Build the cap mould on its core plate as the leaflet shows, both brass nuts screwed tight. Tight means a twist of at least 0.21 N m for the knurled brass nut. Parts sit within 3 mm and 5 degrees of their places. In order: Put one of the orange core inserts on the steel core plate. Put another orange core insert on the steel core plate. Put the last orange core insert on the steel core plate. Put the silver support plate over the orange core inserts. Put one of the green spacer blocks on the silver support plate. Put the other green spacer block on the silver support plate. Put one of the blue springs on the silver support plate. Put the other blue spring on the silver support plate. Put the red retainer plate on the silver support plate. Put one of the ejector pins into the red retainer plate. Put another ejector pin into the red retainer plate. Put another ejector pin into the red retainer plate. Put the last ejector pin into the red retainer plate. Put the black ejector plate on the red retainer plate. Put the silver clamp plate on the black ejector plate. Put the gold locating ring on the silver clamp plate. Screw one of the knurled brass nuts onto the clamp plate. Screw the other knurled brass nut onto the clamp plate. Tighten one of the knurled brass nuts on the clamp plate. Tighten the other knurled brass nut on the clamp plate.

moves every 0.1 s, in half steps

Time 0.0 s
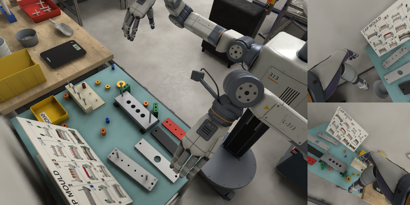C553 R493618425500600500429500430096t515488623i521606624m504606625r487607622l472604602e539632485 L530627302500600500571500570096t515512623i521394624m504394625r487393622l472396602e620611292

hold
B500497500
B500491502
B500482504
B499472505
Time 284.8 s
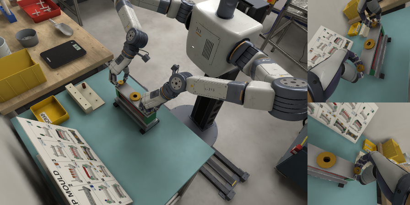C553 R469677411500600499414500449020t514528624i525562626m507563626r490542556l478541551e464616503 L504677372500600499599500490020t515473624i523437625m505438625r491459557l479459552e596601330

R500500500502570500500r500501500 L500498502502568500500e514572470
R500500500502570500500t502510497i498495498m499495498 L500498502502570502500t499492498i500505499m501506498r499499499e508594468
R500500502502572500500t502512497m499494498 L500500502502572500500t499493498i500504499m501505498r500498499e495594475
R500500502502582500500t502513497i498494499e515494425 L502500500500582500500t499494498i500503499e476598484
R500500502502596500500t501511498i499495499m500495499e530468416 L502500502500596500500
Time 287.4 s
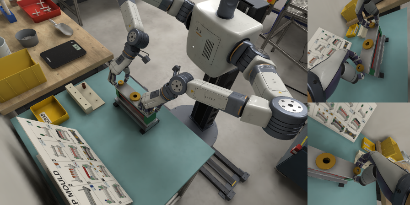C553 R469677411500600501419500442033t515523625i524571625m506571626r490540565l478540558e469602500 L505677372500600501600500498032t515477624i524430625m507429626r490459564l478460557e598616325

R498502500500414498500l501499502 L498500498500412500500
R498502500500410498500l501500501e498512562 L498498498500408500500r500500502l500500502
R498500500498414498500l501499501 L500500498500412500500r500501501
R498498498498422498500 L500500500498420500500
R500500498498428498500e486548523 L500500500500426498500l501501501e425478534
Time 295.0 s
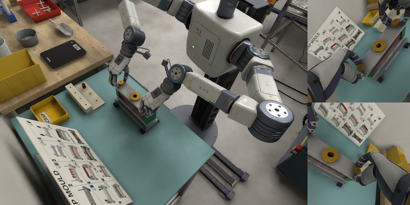C553 R469677410500600500428500430033t515522625i524571625m506571625r490540566l479539559e468604506 L505677372500600500593500536033t515478624i524430626m507429626r490460566l479461560e590621325

hold
L500500500
R500500500 L500502500
hold
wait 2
Rt500506500i500495500m500495500 L500498502t500495500i500506500m500506500
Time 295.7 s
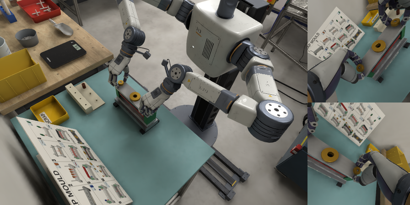C553 R469677411500600500428500430033t515523625i524570625m506571625r490540566l479539559e468604506 L505678372500600500593500536033t515478624i524430626m507429626r490460566l479461560e590621325

L500496500
R500500500500502498500i500495500m500495500 L500498500500502498500i500506500m500506500
Rt500500499i500495500m500495500 Lt500496500i500506500m500506500
R500500500500502500500i500495500m500495500 L500500500500502500500t500495499i499504499m500504499
Ri500499500m500495500 Lt501482495i498509497m499509496r500500498l500500498
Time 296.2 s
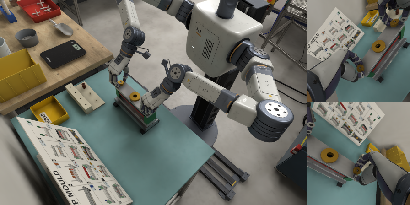C553 R468677411500600500427500431023t515526624i524564626m507564626r490540566l479539559e468604506 L504677372500600500594500535022t516473625i524436626m507436626r490460566l479461560e590621325

Rt501513497i499495498m500496498r500500499 Lt503470489i497514495m499514493r500500497
R500500502500502500500t503526492i498490496m499491495r500500497l500500497 L500500500500502500500t503467487i497516494m499515493l501500497
Rt503530490i498486495m499488494 Lt503467486i497517493m499517492r500500497
R500500500500502500500t502523493i498489496m499490495r500500497l501500497 Lt502471488i498516494m499515493r500500497l501499497
Rt503525492i498487496m500488495r500500497l501501498 Lt502470488m500516493
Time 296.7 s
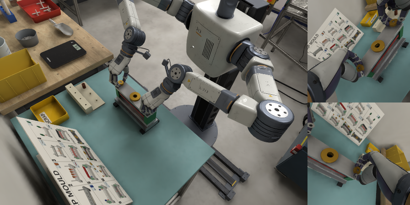C553 R469677411500600500427500432019t515529624i524563625m506563625r490540563l479539556e468604506 L505677373500600500594500534019t516471624i524438625m505437625r490460561l479461555e590621325

R500500498500504500500t503527490i497486495m500487494l501501498 L500498498500504500500t502468487i497517494m500517492r500500497l500500498
R500500500500512500500r500500497l500500498 L500498498500516500500i497516494l500500498
R500500500500522500500t503522493i498489497m499490496l500500498 L500498498500530500500t500475491i497512496m499513494r500499497l500500498
R500500500500528500500t504523492i498488496m499489495r500501497l500500498 L502498498500538500500t500474490i498513496m500513494l500499498
R498500500500530500500t505527490i498486495m499487494r500501497l500501498 L500498500500538502500t500471488i497514495m500515493r500499498l500499498
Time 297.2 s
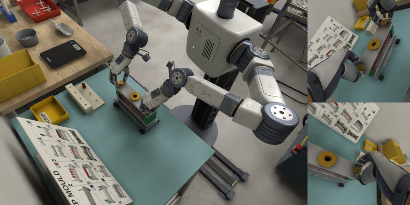C553 R469677411500600500417500444019t512529624i524563625m506564625r490540559l479540553e468604503 L505677372500600500599500514019t517471624i524437626m506437625r490459558l479460552e594622324

R498500500500530500500t507530488i497485495m499485493l500501498e506488470 L500498500500538502500t500468487i497517494m500516493r499499498
R498500500502530500500t508531487i497485494m499484492r500501498 L498498502500540500500l500499499
R498500502502530500500t509531487l500501499 L498498502502540500500i497518493r499499499
R498500502500530500500t510531487r500501499 L498500502502538500500m500515493r500498499
R498500502500530502500 L500500502500538500500
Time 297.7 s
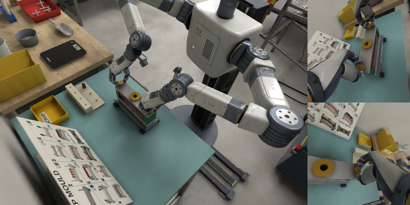C553 R469677410500600500406500467019t511529624i524562625m507564625r490542556l478542551e469602496 L505677372500600500598500481018t518471624i525437625m506438625r490457556l478459551e598624323

R498500502500530502500 L501498504500540500500
R498500502500530500500t511532487r499501499 L501498504500540500500t497468486
R498500502500530500500 L501498504500538500500
R500500500500530500500t513532487m499486494e508492470 L501498504500538500500e496504499
R500500500500528500500 L501498504500538500500
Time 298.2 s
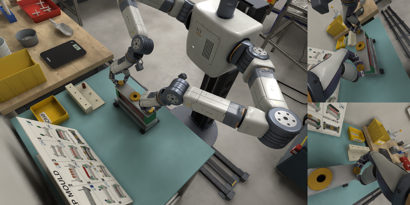C553 R469677411500600500400500492018t509530623i524562625m507562624r489543556l478542551e470601489 L504677372500600500587500450018t519471624i525437625m506438625r490457556l478459551e598627323

R500500500500518500500 L501498504500526500500
Rt516532486i497485494
Lt495468487m500513494
hold
Rt517532486i497484494 Lt494468487
Rt510517495i498492497m499493497 Lt496483495i498509497m500507497
Rt499500500i500499500m500499500 Lt501500500i500500501m499500500
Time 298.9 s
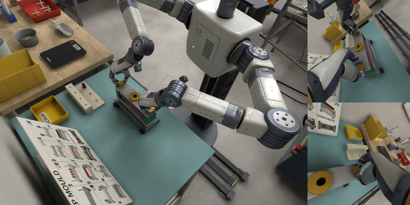C553 R469677411500600500400500497018t509529623i524563625m506562624r489543556l478542551e471600487 L504677372500600500583500444019t519472624i525437625m506438625r490457556l478459551e598627323

R500500498500486500500t500498500i500502500m500502500 L503500504500482500500t500502500i500498500m500498500
R500500500500464500500t500496500i500504500m500504500 L502500502500452498500t500503500i500496500m500496500
R502500500500444500500t503494500i500508500m500507500r500499502l500499501 L502500502500426498500t498506500i500492499m501492500r500501502l500501502
R500500500500436500500t506494501m500508501r500498506l500500503e490508559 L500500502500414500500t497505500m500492500r500504504l501503503e492504500
R500500500500434500500t506497501i500504501m500504501r500499504l500499504 L500502500500410500500t496503500i499496500r500501505l500502505e474522501
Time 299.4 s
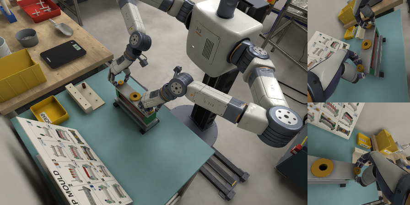C553 R469677411500600501409500459034t512522624i524570625m506571625r490541559l478541553e469602495 L505677373500600500600500492034t518478625i525429625m506429625r490459559l479461553e598625323

R500500500500450500500r500499503l501498506 L498500498500432502500t497500500m500498500r500501503l500501503
Rt502501500r500499505 L498498498498468502500r500499504l500500502
Rl501499502 Lt499499500m500501500l501500502
Rr500500504l500500502 Lr500499503
Lr500500502
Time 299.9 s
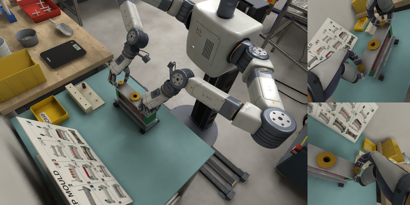C553 R469677411500600500417500445033t514522624i524571626m506570625r490540565l478539558e468603501 L505677372499600500599501514034t515477625i524429626m506429625r490458564l479461557e595627323

Rt501505500i499494500m500495500l501500502 Lt500495500i500506500m500505500r500501503l500500503
R498498500 Ll500500502
Ri500494500m500495500 L500502500500502498500t500495500i500506500m500505500
R500498498498502498500t500504500i500494500m500495500 Lt500498500i500506500m500505500
R500498498t500499500i500494500m500495500 L500500500t500501500i500506500m500505500
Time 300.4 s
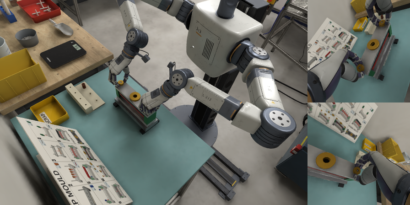C553 R469677410500600500416500446023t515526625i524564626m506564625r490540566l479539560e468603501 L505677372500600500599500513023t515473625i524436626m506435626r490459566l479461559e594627323

R500500500500502500500i500499499m500495500 Li500501500m500505500
R500500500t501510498i499495498m500497498l500500499 L500500500500502500500t500489497i499505498m500504498r500500499
Rt502524493i498490496m499492496r500500497l500500497 Lt502475492i498510496m500508495r500500497l500499498
R502498500500502500500t504535486i497484494m499487493 Lt503469489i498514495m499511494l501500497
Rt504534486i497483494m499486493r500500497 L500500500500502500500t502476492i498512496m499510496r500500497l501499497
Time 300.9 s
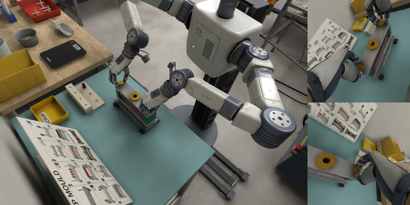C553 R469677411500600500415500447019t514529624i524562625m506563625r490540563l479539557e468603501 L505677372500600500599500512019t515471624i524437625m506437625r490459564l479461557e595628323

Ri497482494m499485493r500500497l501501498 L500500500r500500497l501499497
Rl501501498 Lr500500497
R498498500500506500500m500485493r500500497l501501498 L500500500500506500500r500500497l500500498
R498498500500516500500r500501497l500500498 L500500500500520500500r500500497l500500498
R498500500500526500500 L500500500500534500500
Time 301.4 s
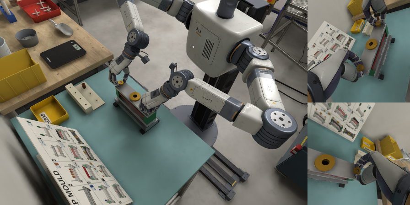C553 R469677410500600500412500453019t513528624i524562626m506562625r490541559l479541554e468603500 L505677372500600500600500503019t516471624i524437625m505437625r490460559l479460554e596628323

R500500500500530500500r500501497l500500498 L500500500500540500500t501476492i498513496r500499497l500499498
R498498500500530500500e508488470 L500500500502540500500t500473490i498515495m501511495l500499498
R498498502500530500500t509533487r500501498l500501498 L500500502502540500500t499470488i497518494m501512494
R498498502502530500500 L500500502500540500500t498468487i497519493m500513494r499499499l500499499
R498498502502532500500 L501498504500542500500t496469487
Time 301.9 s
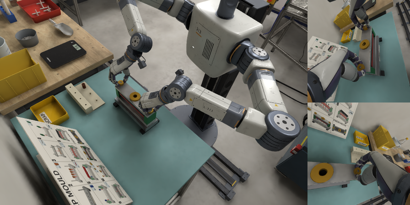C553 R469677410500600500403500476018t508528624i524560625m507563625r490542557l478541551e470601493 L505677372500600500595500469018t523470624i523436626m505439624r490458557l478458551e599630323

R499498504500532500500t513533486i497485494m499483492r500501499 L501498506500544500500t493469487i498520492r499499499
R499498504500532500500 L501500506500544500500t492469487m501511495r500499499
R499500504500528500500t515534486r500501499 L501498504500538502500
R501500504502518500500 L500498500500522500500t490470487i497516494m501513494
hold
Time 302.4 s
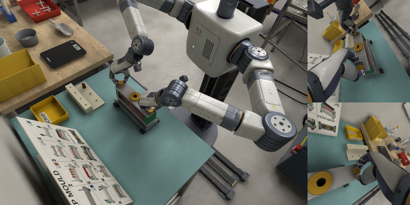C553 R468677411500600500400500497018t510529624i524561626m507562625r490543556l478541551e470601487 L505677373500600500583500444016t523469624i524439625m505438625r490457556l478458551e597632323

Rt515534486i497483493m498485493 L500500500500502500500
Lt488470486
Rt514530489i496484494m499487494 Lt493472488i497513495m500512494
Rt506514497i497493498m500495498 Lt495488496i499506498m501506497
Rt499499500i499500500m501501500 Lt500501500i500499500m501500500
Rt500497500i500502500m501503500 Lt500503500i500498500m500498500
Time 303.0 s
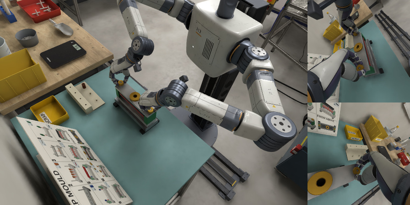C553 R468677411500600500400500497019t510528624i524562626m506562625r490543556l478541551e470601487 L505677373500600500583500444018t524470624i524438625m505438625r490457556l478458551e597632323

Rt500496500i500504500m501505500 Lt499504500i500496500m500496500
Rt503489500i500513499m501513500r500498502l500499502 Lt495512500i500487500m500487500r500502502l500501501
Rt504488500i499515499m500516500r500498506l500499503 Lt492514500i500487500m501485500r500502506l501502505
Rt504493500i499510499m500510500r500498505l501497504 Lt493509500i500491500m501490500r500500505l500501503
R498500500t503499500i500503500m499503500r499501505l501499505 Lt496503500m501498500r500501503l501501506
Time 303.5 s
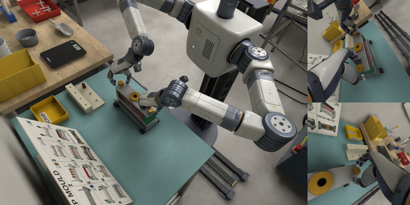C553 R469677410500600500400500498047t513516624i524577625m507578625r490540560l478540554e471601486 L505677372500600500582500443046t518484624i524424625m506422625r490459561l478460555e597632323

Rm500498500r500500505 Lt498499500r500500502l500501504
Rl500500503 Li499500500r500500502
Ri500499500r500499503 Lr500500502
Rl500500502 L500498500r500500502l501500501
R500486500 L500486500r500500502e502490500
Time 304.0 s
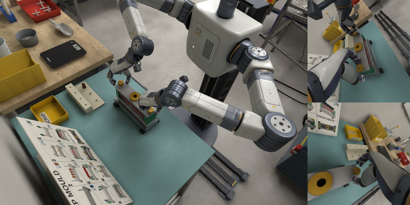C553 R468677411500600500400500498044t514517624i524576625m507576625r490540566l478539559e471601486 L505677373500600500582500443044t516483624i523424625m506424625r490459564l478461559e597632323

R500468500500496500500 L500470500500498500500r500500502e498478502
R501450504500486500500e508474529 L502454502500488500500
R502442512500472500500e506472550 L507444503500474500500
R504438522498464500500 L514438507500464500500
R507444535500460500500 L523446514500462500500r500500501
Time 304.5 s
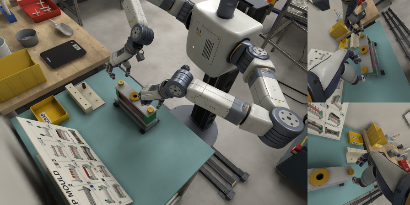C553 R469665412500600500402500481044t514517624i524576625m507576625r490540566l478539560e472596495 L506666373500600500590500457044t516483624i523424625m506424625r490459565l479461559e599625323

R506452548500460500500 L531452520500462500500
R508462560500460500500 L537462523500462500500
R510474567500462500500 L546470527500462498500
R511480571500466500500 L551478530500464498500
R511490565500472498500 L549486531500468500500
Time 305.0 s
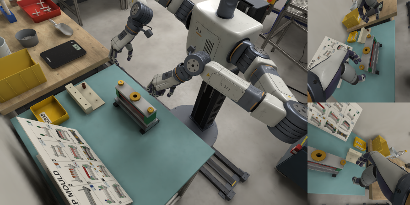C553 R471656428500600500414500450044t514517624i524576625m507576625r490540566l478539560e473598521 L516657379500600500599500488044t516483624i523424625m506424625r490459566l479461559e605618324

R509496553500478498500e514522577 L544494526500476500500
R505500534500486500500 L528500515500486498500
L511500504500494498500
L502502500
hold
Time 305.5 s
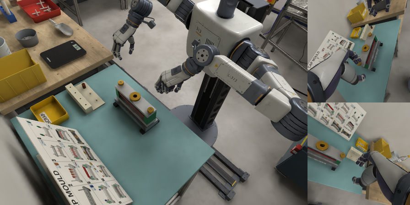C553 R473656435500600499420500440044t514517624i524576625m507576625r490540566l478539560e475602532 L523656382500600500600500501044t516483624i523424625m506424625r490459566l479461559e606616324

hold
hold
hold
hold
R500500500
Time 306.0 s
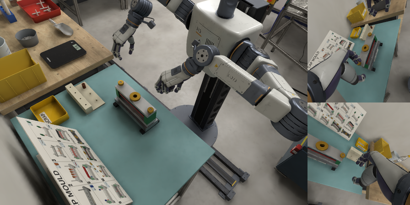C553 R473656435500600500420500441044t514517624i524576625m507576625r490540566l478539560e475602532 L523656382500600500600500500044t516483624i523424625m506424625r490459566l479461559e606616324

hold
hold
hold
hold
hold
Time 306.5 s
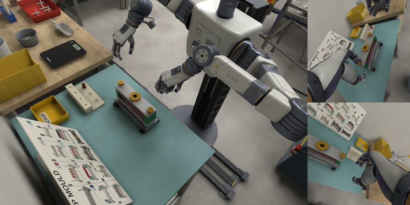C553 R473656435500600500420500441044t514517624i524576625m507576625r490540566l478539560e475602532 L523656382500600500600500500044t516483624i523424625m506424625r490459566l479461559e606616324

done
